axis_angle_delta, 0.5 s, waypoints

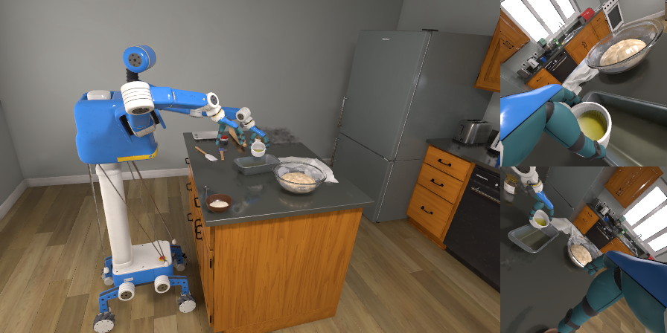R 463 -331 298, 0 0 -100, 100 0 0, 96, tips 15 -12 123, 21 106 124, 4 106 125. L 733 -38 137, -3 -8 -100, -93 37 0, 82, tips 15 1 125, 21 -96 126, 4 -95 126. Base. Camera 104 -1592 780, 32 85 -42, 94 -33 6

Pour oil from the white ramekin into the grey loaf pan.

right position: 0.0 0.0 0.1; rotation: -0.46 -0.89 -0.01 0.1
left position: -0.1 -0.3 0.4; rotation: 0.92 -0.39 0.00 13.9; gripper: 6.7; thumb: 0.1 -2.0 0.1; index: 0.0 1.5 0.2; middle: 0.0 0.7 0.0
base: 0.0 0.0 0.0
